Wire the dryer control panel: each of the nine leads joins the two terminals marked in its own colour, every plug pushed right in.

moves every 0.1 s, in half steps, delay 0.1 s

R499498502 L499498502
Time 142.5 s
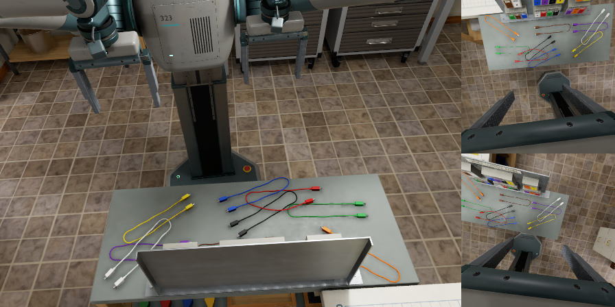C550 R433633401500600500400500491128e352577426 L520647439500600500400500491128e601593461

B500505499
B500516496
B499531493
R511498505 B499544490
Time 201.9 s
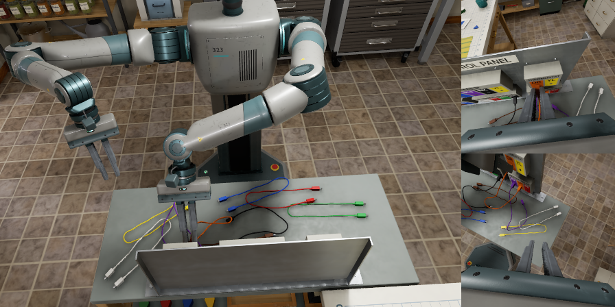C550 R404695398511595471407500463022e337647475 L462709350503582443400501497011e539637415

L504498489
L503498503e504492501
L503498505e503488503
L503498505
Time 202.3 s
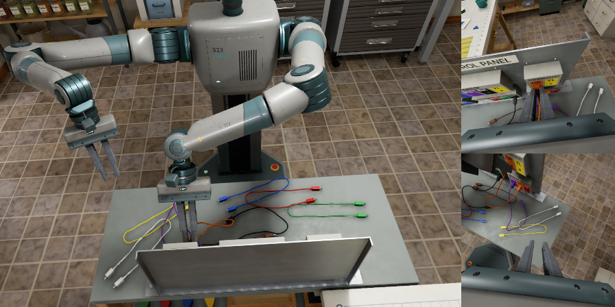C550 R404696397511595472407500463022e337647475 L462709350502581441400500497011e540635415

hold
hold
hold
hold
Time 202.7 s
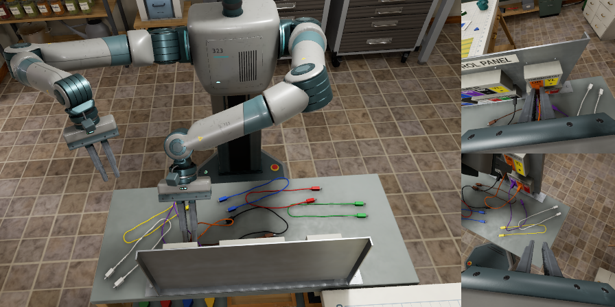C550 R404696397511595471407500463022e337647475 L462709350502580440400500497011e540635416

hold
L503498505
hold
hold
L502496507502500501511
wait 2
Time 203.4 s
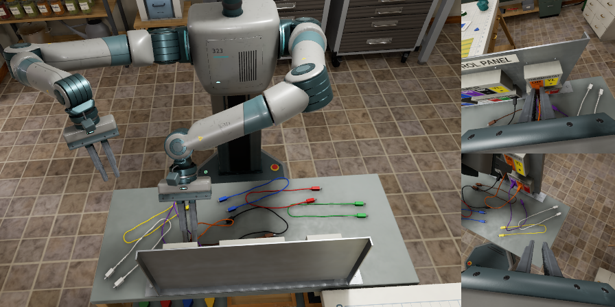C550 R404696397511595471407500463022e337647476 L462709351502580440400500497022e541635416

hold
L503496503
L505480516500496500500
L511464533500492500500
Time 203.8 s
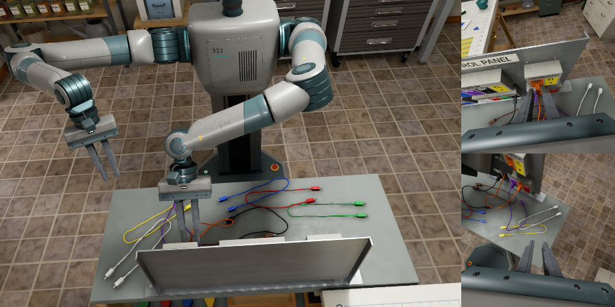C550 R404696397511595471407500463022e337647476 L462708352502580441400500496022e541634416

L526460546500480500500
L542472548502468501500
L555492540504460499500
L560510529506456500510
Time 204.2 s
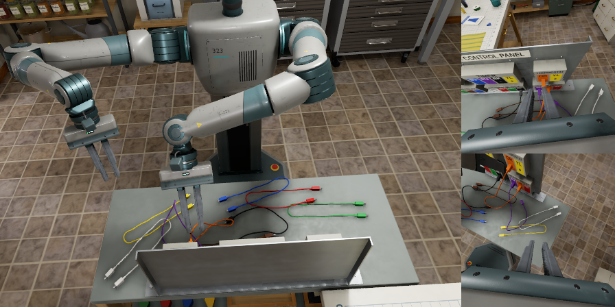C550 R404696398511595471407500463022e337647476 L468703359511581442402500480022e542629417

L563526519506454502500e492510498
L564532516506452502500
L565534514506452502500
L563534513506454502500
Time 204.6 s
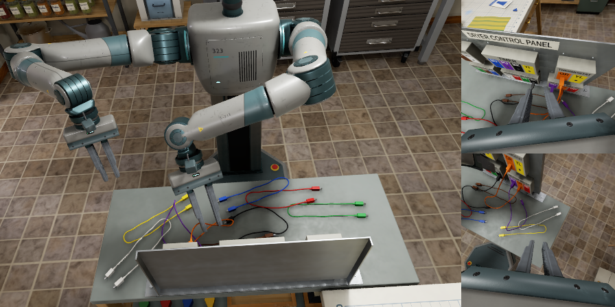C550 R404696397511595471407500463022e337647475 L479709362526583451411500454032e542631417

L564534511503454503500
L564536511503454503500
L564536511503452503500
L564534511505452504500e507526492
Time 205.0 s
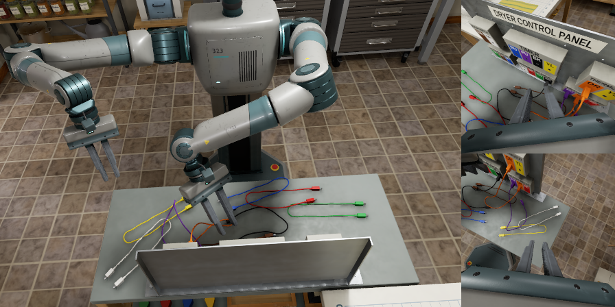C550 R404696397511595471407500463022e337647475 L490715363536585462428500431032e544636415

L563534513505454504500
L564534511503454505500
L564536511503454505500
L562536511503454505500
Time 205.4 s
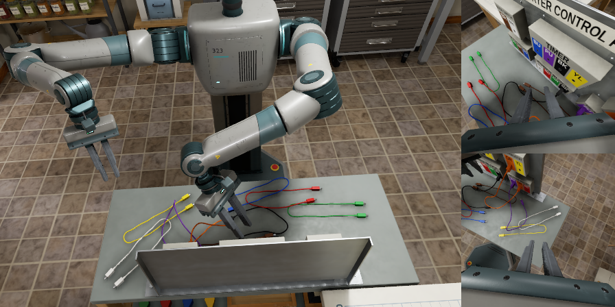C550 R404696397511595471407500463022e337647476 L500722365543587475451500413032e548640413

L560538510503454505500
L557538511501454504500
L553540512501454504500
L547538510501456504500
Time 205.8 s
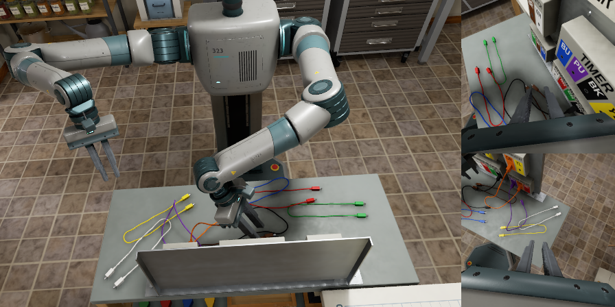C550 R404696397511595471407500463022e337647476 L510729366546588489477500403032e553646412

L535538509501462504500e508534494
L524532505499468502500e499524497
L511522504499480502500e494518498
hold
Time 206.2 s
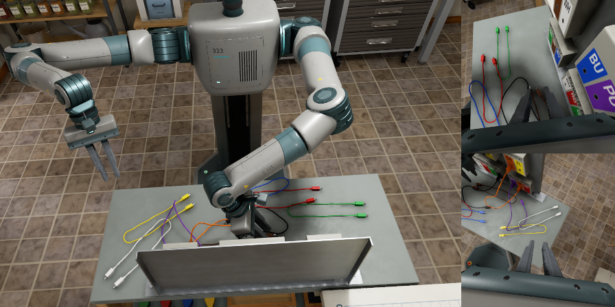C550 R404696397511595471407500463022e337647476 L515735367545589499497500400032e554651411

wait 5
L502498501
hold
hold
hold
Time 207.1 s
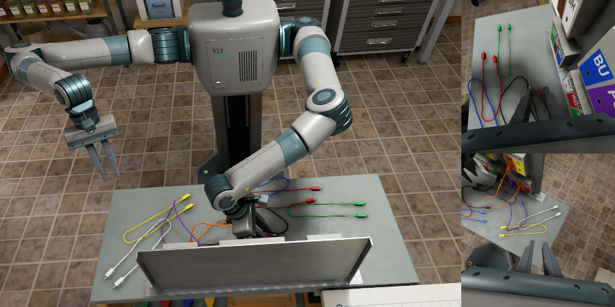C550 R404696397511595471407500463022e337647476 L515735367545589499498500400032e555651411

L488502498500496500494
L475510492500494500500
L475526492500494500500
L486542498
L497548501
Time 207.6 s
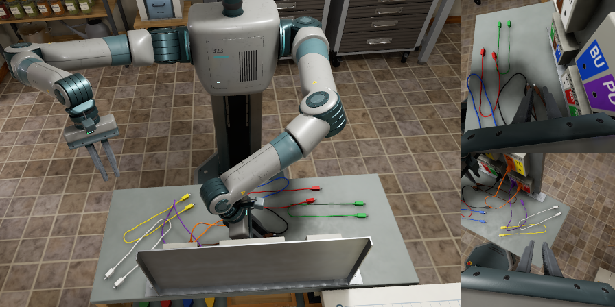C550 R404696397511595471407500463022e337647476 L511738365545589501501500400026e549655411

L504544501
L510534503
L514524502
L518516503
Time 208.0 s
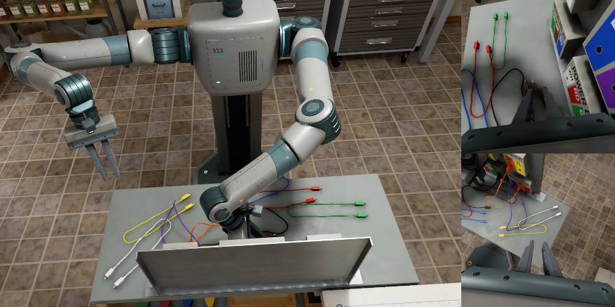C550 R404696397511595471407500463022e337647476 L512746365545589501501500400026e549660411

L520510502
L516504503
hold
hold
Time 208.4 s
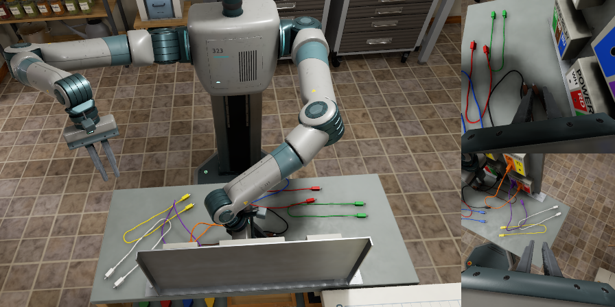C550 R404696398511595471407500463022e337647476 L515748365545589501501500400026e552661411

hold
L501498503500500500474
hold
hold
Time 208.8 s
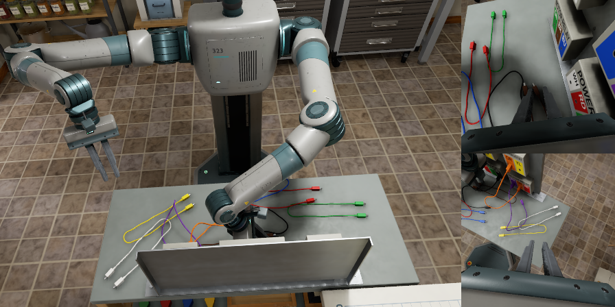C550 R404696397511595471407500463022e337647476 L515748365545589501501500400011e552661411

hold
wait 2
L489484501
L479468502e472484502
L479448502e472470502
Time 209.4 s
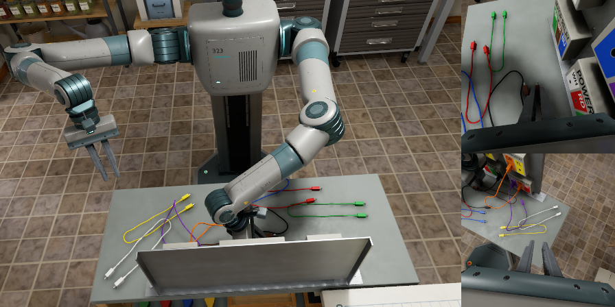C550 R404696397511595471407500463022e337647476 L513746365545589501501500400011e550659411

L490438505
L502434520500508500500
L514438538500520500500
L524446564500532500500
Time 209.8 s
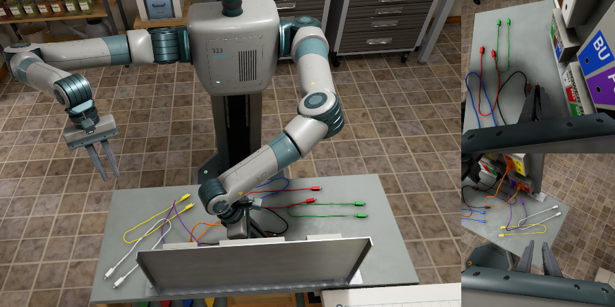C550 R404696397511595471407500463022e337647476 L512735368545589498496500400011e552651411

L531458583501540498500
L536468595503544499500e574450512
L535474597503546499500
L537480591503548499500
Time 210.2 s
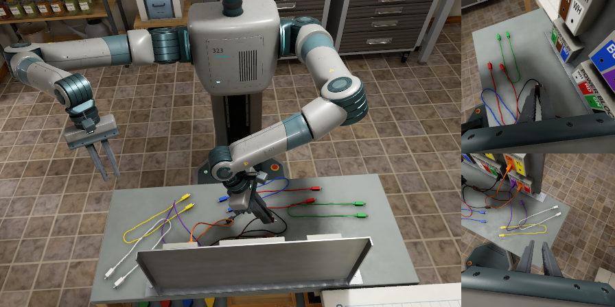C550 R404696398511595471407500463022e337647476 L517729383544589486471499404011e566641413

L539484585503548499500
L539486571503548499500
L539490558503546499500
L540492540501546498500
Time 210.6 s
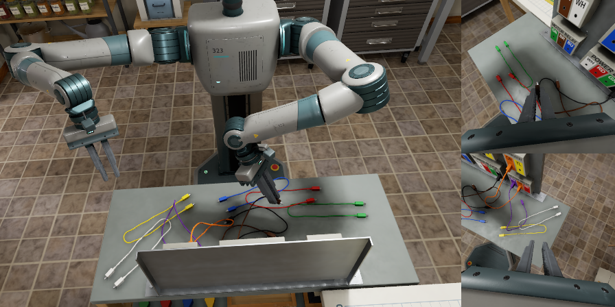C550 R404696398512595471407500463022e337647476 L524726395538589474444500417011e577637416

L540496525501548498500e563488519
L541496504500548500500e568488523
L541498488500548500500e571492526
L544500467500546500500
